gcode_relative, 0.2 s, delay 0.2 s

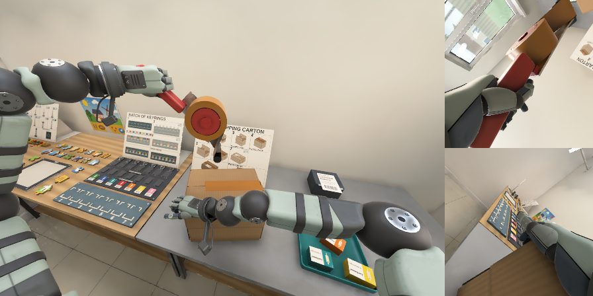R 380 235 134, 8 36 -93, 18 91 37, 0, tips 54 80 67, 19 68 88, 4 71 93, -11 66 89. L 501 286 521, 99 0 -12, -1 100 -10, 0, tips 49 -52 87, 17 -29 91, 3 -21 66, -7 -17 63. Base. Head 17 32. Camera 139 29 587, 81 25 -53, 30 -95 0

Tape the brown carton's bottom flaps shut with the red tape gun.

T2 G91 G1 X10.6 Y-26.1 Z1.9 A2.0 B0.3 C-1.6 S0.0
